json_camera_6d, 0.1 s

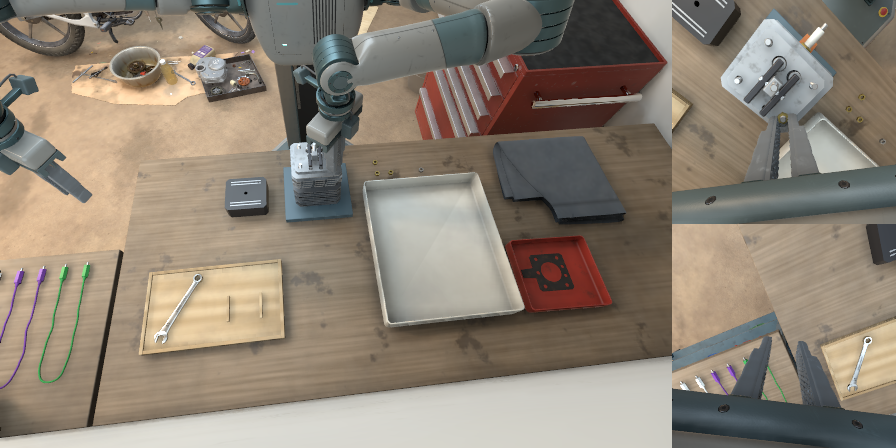R -525 -66 673, -2 44 90, 91 38 -16, 33. L -4 -140 770, -2 44 90, 55 -75 38, 12. Base. Camera 813, 2 -44 -90
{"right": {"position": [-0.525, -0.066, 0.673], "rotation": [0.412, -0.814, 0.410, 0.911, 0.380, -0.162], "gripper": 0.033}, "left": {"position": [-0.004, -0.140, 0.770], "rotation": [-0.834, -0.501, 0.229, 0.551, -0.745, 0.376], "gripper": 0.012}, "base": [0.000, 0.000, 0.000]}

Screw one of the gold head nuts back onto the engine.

{"right": {"position": [-0.525, -0.066, 0.673], "rotation": [0.412, -0.814, 0.409, 0.911, 0.380, -0.162], "gripper": 0.033}, "left": {"position": [-0.005, -0.138, 0.769], "rotation": [-0.608, -0.717, 0.340, 0.794, -0.540, 0.280], "gripper": 0.000}, "base": [0.000, 0.000, 0.000]}
